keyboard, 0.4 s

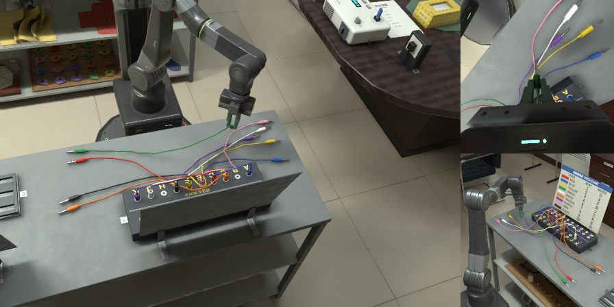R 138 1102 969, -4 99 -12, 95 0 -30, 14. Base. Camera 1232, 9 79 60, 99 -12 0

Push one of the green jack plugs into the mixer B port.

> d1 r7 s41 k11 q11 j2 x14
